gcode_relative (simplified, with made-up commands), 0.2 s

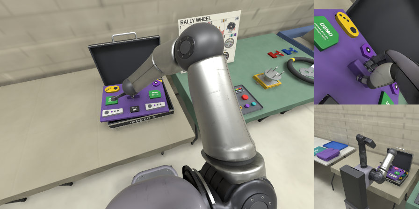R 541 12 132, 0 0 -100, 100 0 0, 11, tips 13 28 104, 17 51 105, 3 51 105, -10 50 102. Base. Head -14 57. Camera 120 -21 663, 52 -13 -84, -25 -97 0

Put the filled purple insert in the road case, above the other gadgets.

G91 G1 X0.0 Y-0.3 Z0.0 A0.0 B0.0 C0.0 S0.0
M100 (base) 1.2 -12.7 -0.1
